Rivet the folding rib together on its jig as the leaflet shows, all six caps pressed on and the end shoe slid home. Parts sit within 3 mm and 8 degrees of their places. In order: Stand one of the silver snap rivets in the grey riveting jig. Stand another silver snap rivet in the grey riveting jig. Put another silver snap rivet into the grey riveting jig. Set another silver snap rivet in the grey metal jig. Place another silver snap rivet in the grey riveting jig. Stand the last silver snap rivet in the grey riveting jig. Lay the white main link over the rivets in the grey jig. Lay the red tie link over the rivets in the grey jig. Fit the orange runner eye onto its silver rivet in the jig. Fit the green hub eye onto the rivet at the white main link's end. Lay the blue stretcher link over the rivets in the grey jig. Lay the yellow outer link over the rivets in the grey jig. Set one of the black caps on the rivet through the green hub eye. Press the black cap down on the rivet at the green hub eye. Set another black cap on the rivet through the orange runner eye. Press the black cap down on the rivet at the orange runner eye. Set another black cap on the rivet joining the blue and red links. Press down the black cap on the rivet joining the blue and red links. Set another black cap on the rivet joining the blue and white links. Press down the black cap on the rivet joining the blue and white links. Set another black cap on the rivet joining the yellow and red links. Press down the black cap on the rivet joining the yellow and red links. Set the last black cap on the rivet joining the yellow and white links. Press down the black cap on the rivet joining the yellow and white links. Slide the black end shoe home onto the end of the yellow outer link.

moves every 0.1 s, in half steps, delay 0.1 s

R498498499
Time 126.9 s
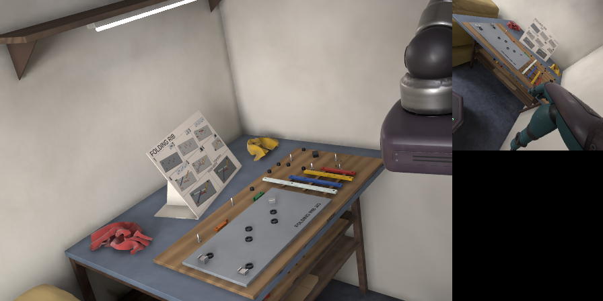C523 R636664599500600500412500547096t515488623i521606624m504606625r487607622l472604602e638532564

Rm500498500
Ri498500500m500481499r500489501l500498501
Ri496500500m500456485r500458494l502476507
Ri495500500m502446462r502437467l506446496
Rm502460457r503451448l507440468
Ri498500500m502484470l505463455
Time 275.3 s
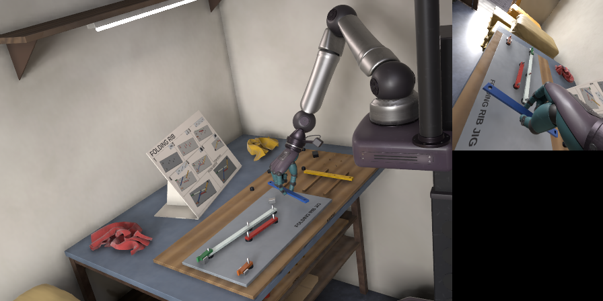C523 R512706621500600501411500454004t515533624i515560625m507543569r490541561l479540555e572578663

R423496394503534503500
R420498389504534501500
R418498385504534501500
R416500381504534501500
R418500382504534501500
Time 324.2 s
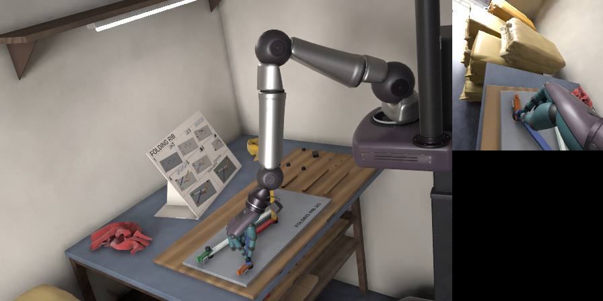C523 R476712551500600500405500470000t515537625i517550625m506544571r490541563l479539558e520576583

R506490502t500498500i500503501
Rt500496500i499505502
R504498501t500490500i498515501l500500501
R503510500t500490500i498516500m500500501r500500501
R502518501t501496499i499511499m500500502l500500501
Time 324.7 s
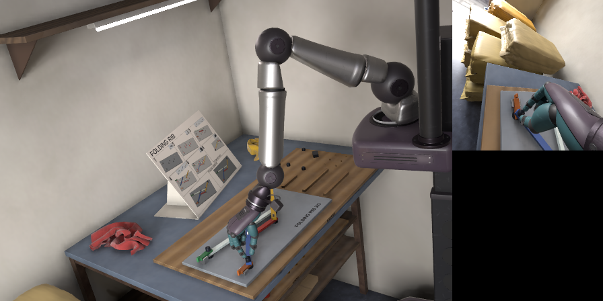C523 R477711551500600500405500470010t515528625i515562626m506544572r490540564l478539558e520576584

R502518501r500500501
R502512501t500501500i500501500r500500501
Rl501500501
Ri500499500
hold
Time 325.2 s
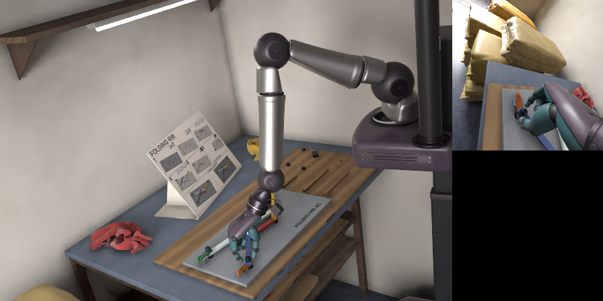C523 R477714551500600500405500470013t515528625i515566626m506544574r490540566l479539560e519578584

Rt500506500i500494500
hold
Rt500506500i500494500
Rt500505500i501494500
Rt500502499i500497499
Rt500503499i500497499m500500499r500500499l500500499
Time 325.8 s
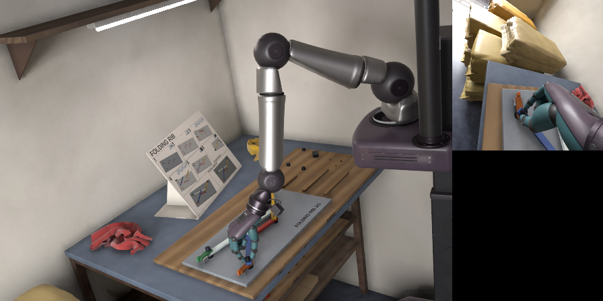C523 R477714551500600500405500470004t515533625i516560626m506544574r490540566l479539560e519578584

Rm500500498r500500498l500500498
Rm500499497
Rr500500498
hold
hold
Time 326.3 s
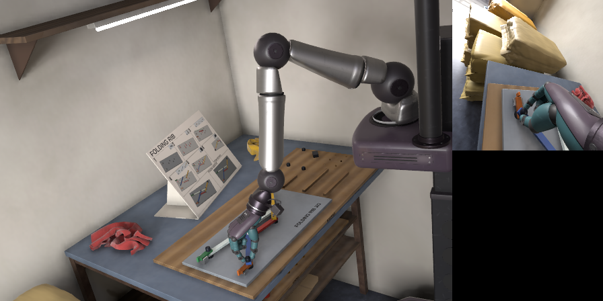C523 R477714551500600500405500470004t515533625i515560626m506543571r490540564l479539558e519578584

hold
R502496501
R502494501
hold
hold
R503496500
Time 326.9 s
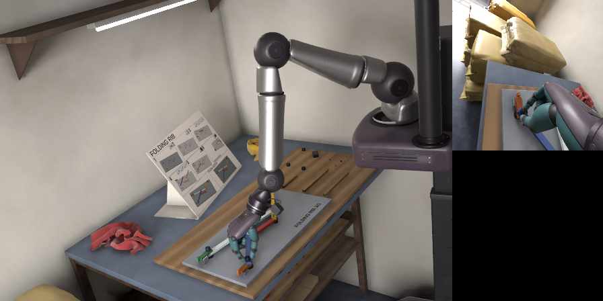C523 R477713551500600500405500470004t515533625i515560626m506543571r490540563l479539558e519578584

hold
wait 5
R502502501
R502504501t501502499i500498499l500500499
Rt500501500i500499500l500500499
Rt500499500i500501500l500500501
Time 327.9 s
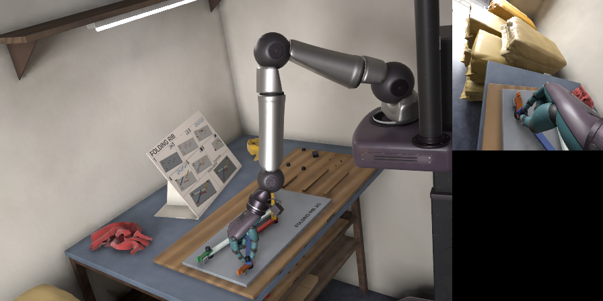C523 R477714551500600500405500470005t515532625i515560626m506543571r490540563l479539557e519578584

Rt500497500i500503500l500500501
Rt500495500i499505500
Rt500495500i499506500m500500501r500500501l500500501
Rt500498500i499504500m500500502r500500502
Ri500501500m500500502r500500502
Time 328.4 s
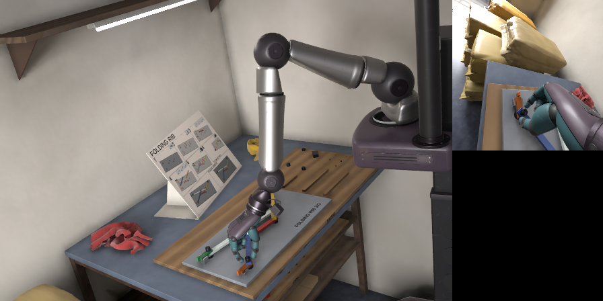C523 R477714551500600500405500470013t515527625i515566626m506543573r490540564l478539559e519578584

Rm500500502r500500502l501500501
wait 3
R505480504
R508464512500502500500
R520462542500508500500
R534472576500516500500
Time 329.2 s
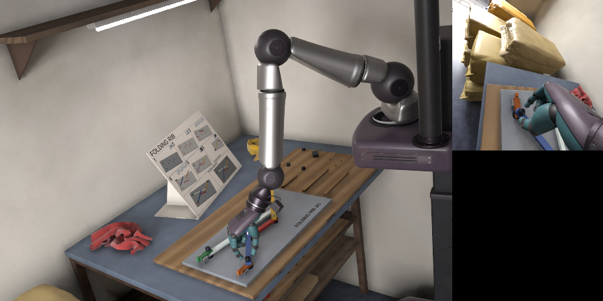C523 R478710553500600500404500471012t515527625i515566626m506543574r490540566l479539559e521574585

R544486608500520500500
R551492624500524500500
R555496632500524500500
R557498633500526500500
R555500635500526500500
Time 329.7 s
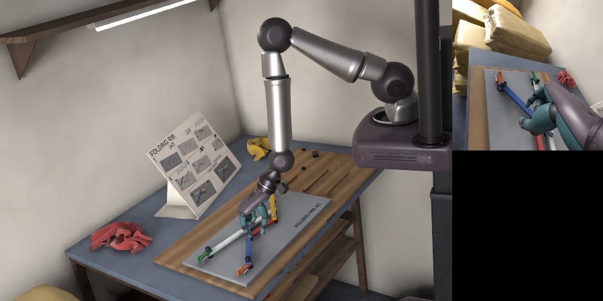C523 R487708577500600500401500487012t515527625i515566626m506543574r490540566l479539559e524571601

R557500633500526500500
R555500635500526500500
R557500633500526500500
R557500633500524500500e545498601
R557500633500524500500e552498598
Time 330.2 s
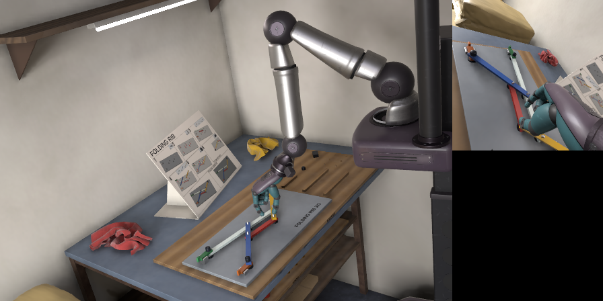C523 R498708605500600500400500505012t515527625i515566626m506543574r490540566l479539559e530570621

R555498635500526500500e558498596
R555500635500526500500
R557498633500526500500
R557500633500526500500
R557500633500526500500
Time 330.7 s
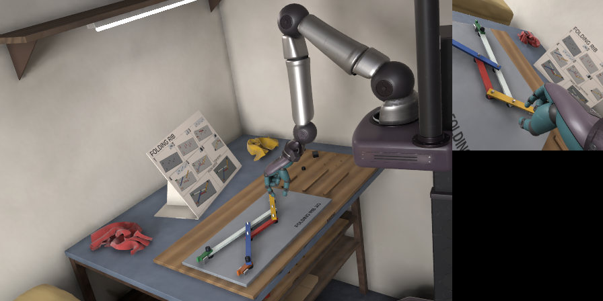C523 R509708633500600500403500523012t515527625i515566626m506543574r490540566l479539559e543570640

R554500634500526500500
R554498634500524500500
R555498632500524500500
R557498633500526500500
R557500633501526498500
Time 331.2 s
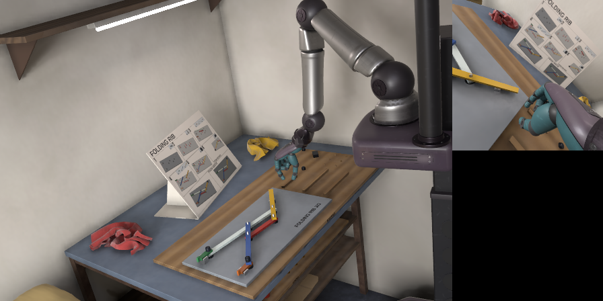C523 R520708661500600499409500541012t515527625i515566626m506543574r490540566l479539559e559570653

R555500635501526498500
R555502632500526500500
R553504628500524500500
R550508620500524500500
R542516604502520501500
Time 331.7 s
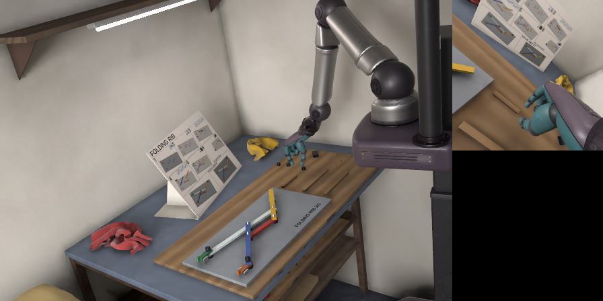C523 R531709688500600499417501556012t515527625i515566626m506543574r490540566l479539559e575573662

R536524583502516501500
R524528556502510501500
R515528533501506498500
R507520513
hold
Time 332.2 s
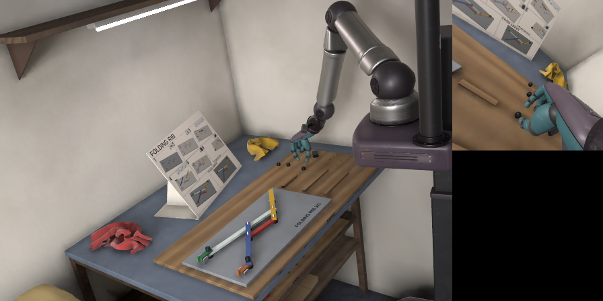C523 R536715700500600499422500563012t515527625i515566626m506543574r490540566l479539559e580580667

hold
hold
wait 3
R498498496
hold
hold
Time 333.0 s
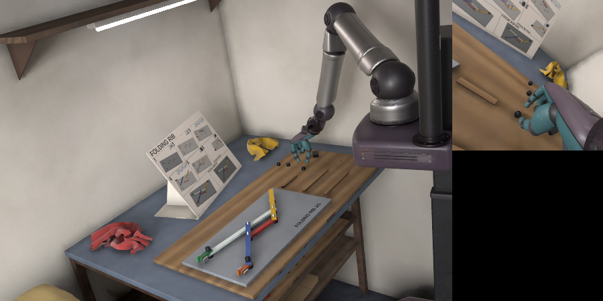C523 R536715700500600500422500563012t515527625i515566626m506543574r490540566l479539559e580580666

hold
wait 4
R500510497
R501522496
R501532496
R501532498
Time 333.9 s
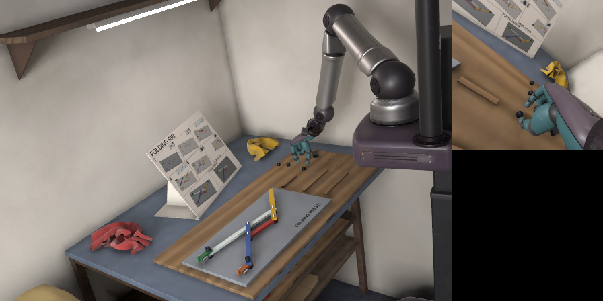C523 R536718700500600500422500563012t515527625i515566626m506543574r490540566l479539559e578582667

R501526498
R503518500
hold
hold
hold
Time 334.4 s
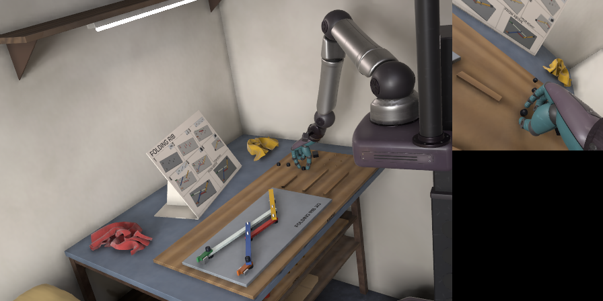C523 R536722700500600500422500563012t515527625i515566626m506543574r490540566l479539559e577586668

Rt500506500i500493500
R500500497
Rt500506500i501492500
Rt500506499i501492499
R501500498t501505498i501494498m500500499r500500499
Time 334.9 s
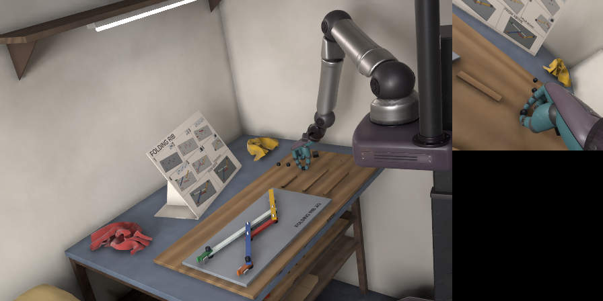C523 R536722700500600500422500563004t515532625i515560627m506543574r490540566l479539559e577586668

Rm500500498r500500498l500500498
Rm500500497r500500497
R501500498m500500497l500500498
hold
Rt500504499m500500498r500501498l500501498
hold
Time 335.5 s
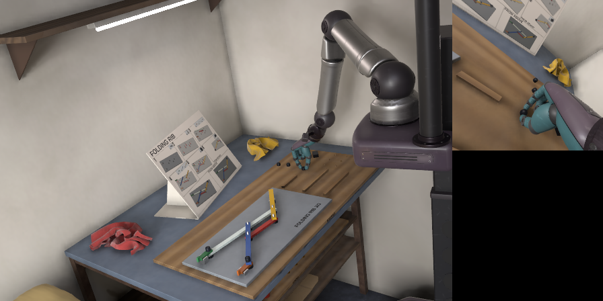C523 R536722700500600500422500563004t515532624i516559626m507544570r490541562l479540556e577586668

hold
R499480494
R496460489
R485440470502496501500
R474434446500492500500
R460438419500486500500
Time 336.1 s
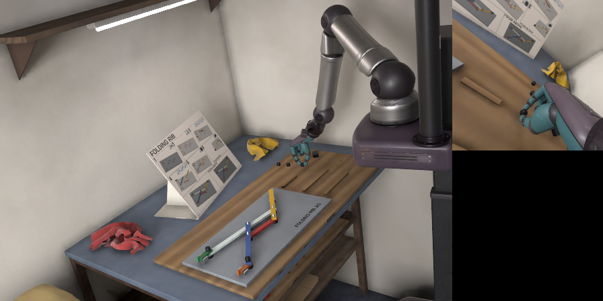C523 R534715696500600500421500561004t515532624i516559626m507544569r490541561l478540555e576579665

R448450399500482500500
R442464384499480502500
R439476378499478502500
R440486377500478500500
R439492376500478500500
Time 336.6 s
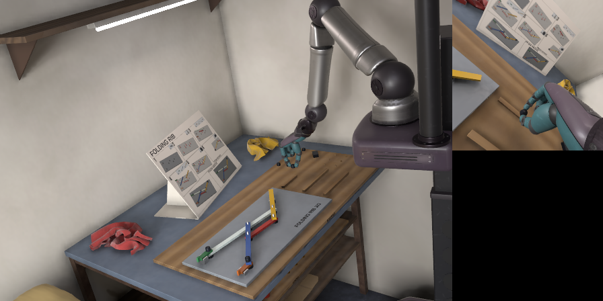C523 R522707674500600500413500550004t515532624i516559626m507544569r490541561l478540555e564569655

R439496376500478500500
R439498376500478500500
R439498376500478500500
R439498376500478500500
R439498376500478500500
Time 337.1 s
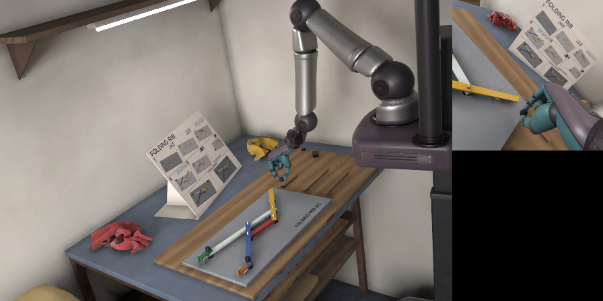C523 R509707648500600500406500535004t515532624i516559626m507544569r490541561l478540555e548568642

R440500377499478502500
R439500378499478502500
R439500378500478500500
R439498378500478500500
R439498376500478500500
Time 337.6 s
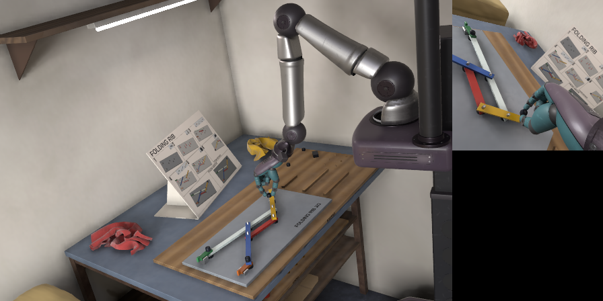C523 R496707623500600500402500520004t515532624i516559626m507544569r490541561l478540555e535568627

R439498376500480500500
R440500377500480500500
R442502384500480500500
R447504390499480502500
R453506405499482502500
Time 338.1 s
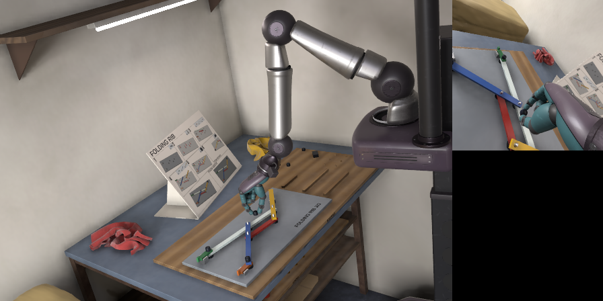C523 R483707598500600500400500506004t515532624i516559626m507544569r490541561l478540555e526569609

R462508420499486502500
R473512445500490500500
R483516463
hold
R499506494
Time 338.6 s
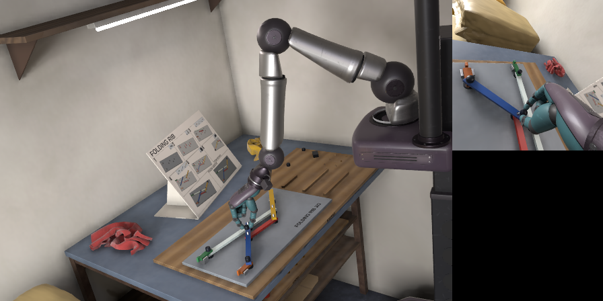C523 R477710586500600500400500499004t515532624i516559626m507544569r490541561l478540555e522573600

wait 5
R503498503
hold
hold
R503500503
hold
hold
hold
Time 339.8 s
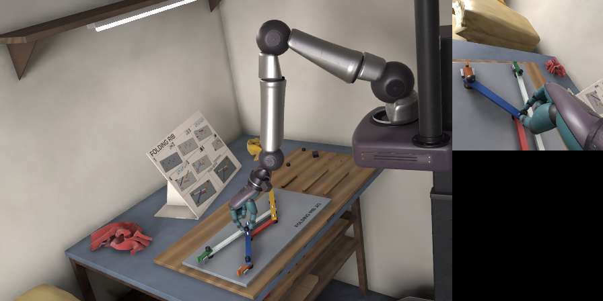C523 R477710586500600500400500499004t515532624i516559626m507544569r490541561l478540555e522573601

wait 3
R503500500
R504504498
R504508498
R504510498
R503508500
R502506501t500503499i500497499
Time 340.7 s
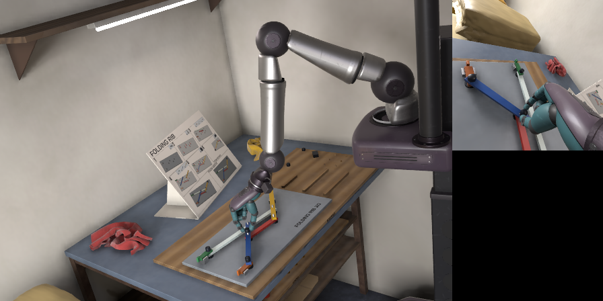C523 R478712586500600500400500499004t515532624i516559626m507544569r490541561l478540555e521575600

R502504501t500501500i500499500
Rt500499500i500501500
Rt500497500i500503500
Rt500495500i499505500
Ri499507500m500500502r500500502l500500502
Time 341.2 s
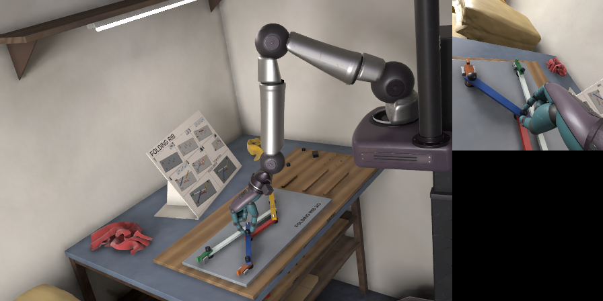C523 R478713586500600500400500499008t515530624i516561626m507544569r490541561l478540555e521575600

Rt500499500i499504500l500499503
Rm500500502
Rm500500502r500500502
Rm500500502l501500501
Rm500500502
Rr500499501
Rl500500501
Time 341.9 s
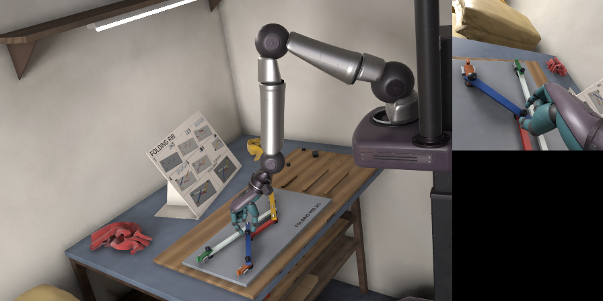C523 R478713586500600500400500499012t515528624i515566626m507543574r490540566l479539560e521575600

Rr500499501
hold
R503494500
R503488500
R503482500t500505500i501493500
R502482501
R503484503t500505500i501492500
Rt500505500i501493500
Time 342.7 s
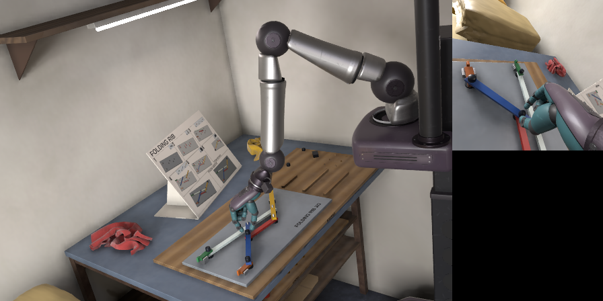C523 R478710586500600500400500499005t515532624i516560626m507543574r490540566l479539560e522573600

R504498501t500504500i501493500
R503504500t500505500i501494499
R503510500t500505500
R503512500t500505500
R503512500t500505500i500499500
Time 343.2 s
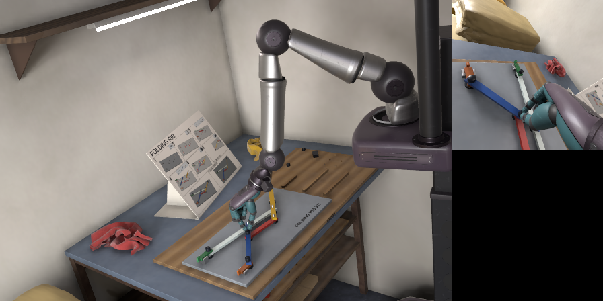C523 R478711586500600500400500499000t515538625i517551625m507543574r490540566l479539560e522574600

R504514501t500503499i500498499l500500499
R504516501i500497499m500500498r500501498l500500498
R504518501
R506518502m500500498r500501498l500500498
hold
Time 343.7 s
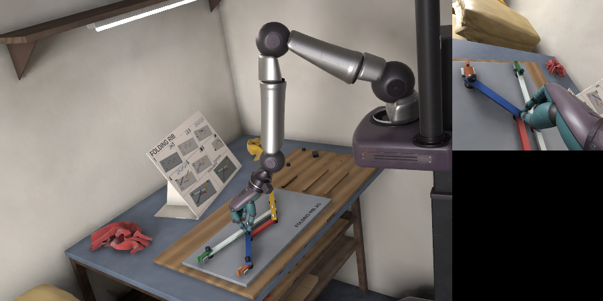C523 R477712586499600500400499499000t515538625i517551625m507543572r491541564l479539558e521575600

R506512502
R506504502
R506498502t500502500i500499500
R504492501t500499500i500499500
R504490501t500497500i500502500
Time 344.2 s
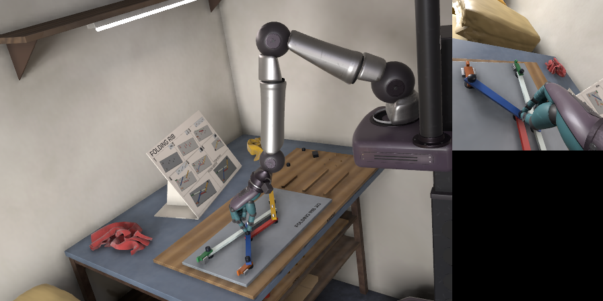C523 R478711586500600500400500498000t515538625i517551625m507543572r491541563l478539557e522574600

Rt500495500i499505500
R504498501t500491500i498513500m500500501r500500501l500500501
R502510501i498516500m500500502l500500502
R502518501r500500502
R502518501
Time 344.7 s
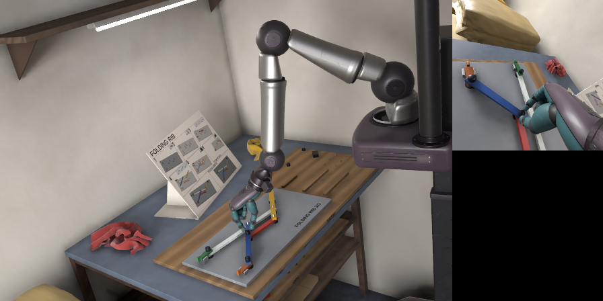C523 R478712586500600500400500499009t514529625i515562625m507543573r491541564l478539558e521575600

R502512501r500499501
Rm499500501
hold
hold
Rt500507499i500496500l501500501
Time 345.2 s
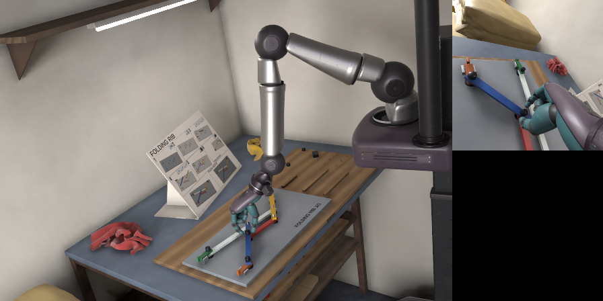C523 R478714586500600500400500499012t515528625i515566625m506544574r491540566l478539559e520576601

hold
Ri500496500
Rt500499500i500496500
Ri500495500
Rt500501500i500499500
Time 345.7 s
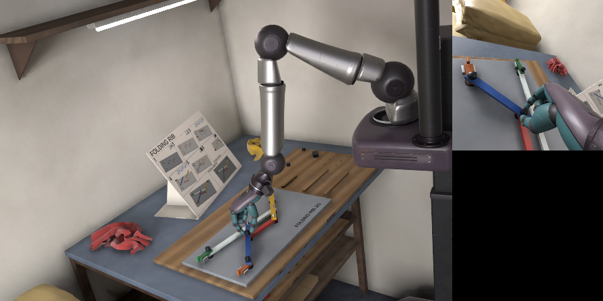C523 R478714586500600500400500499006t514531624i515560626m506544574r491540566l479539560e520576601

Rt501504499i500499499m500500498r499500499l500500499
Rt501506499i500498499r499501498l500500498
Rm500500497
Rt500504500i500498500r500501498l500500498
hold
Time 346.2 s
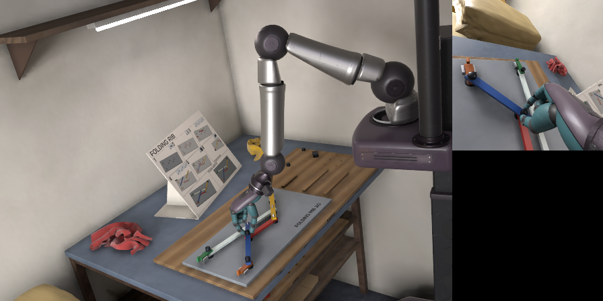C523 R478714586500600500400500499005t515533625i515561626m506544571r490541563l479539557e520576601

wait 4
R503498500
R503494500
hold
hold
hold
R502498501
hold
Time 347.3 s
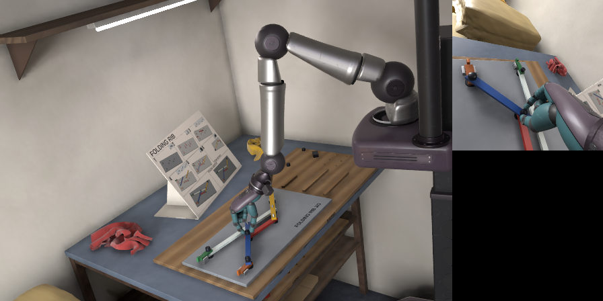C523 R478713586500600500400500499004t515533625i515561626m506544571r490541563l479539557e521576600

hold
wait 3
Rt500502499i500499499
Rt500501500i500501500
Rt500498500i500502500
Rt500496500i499504500
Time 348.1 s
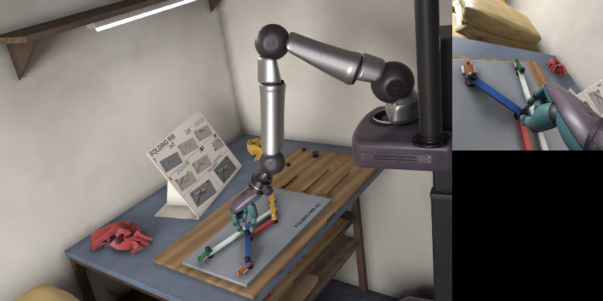C523 R478713586500600500400500499005t514533625i515561626m506544571r490541563l479539557e521576600

Rt500493500i499506500m500500501r500500501l500500501
Rt500496500i499504500m500500502r500500502l500500502
Ri500502500
Rr500500502
Rm500500501r500499501
hold
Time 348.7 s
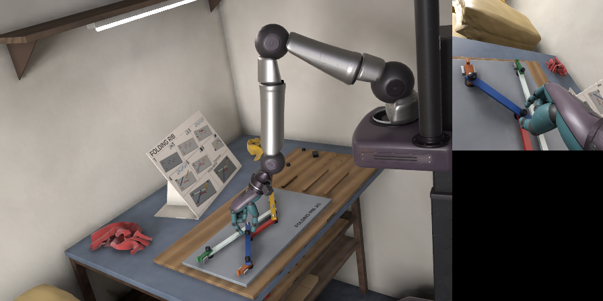C523 R478713586500600500400500499013t515528625i515566626m506544574r490540566l479539560e521576600

Rt501501500l501500501
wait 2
R505484507
R509470520500502500500
R519468549500510500500i500499500
R530476581500516500500
R540488610500522500500
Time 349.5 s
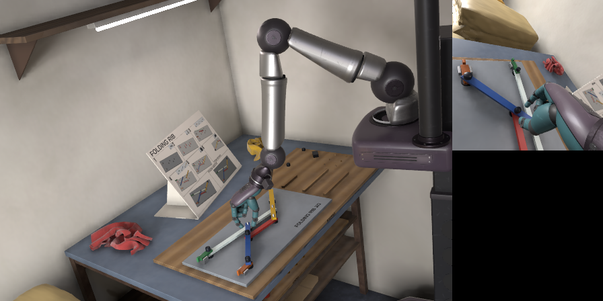C523 R480709592500600500400500503012t515528625i515566626m506544574r490540566l479539560e524571604

R545494626500526500500
R548498631500528500500
R550498633500528500500
R548498634500528500500
R550498636500528500500
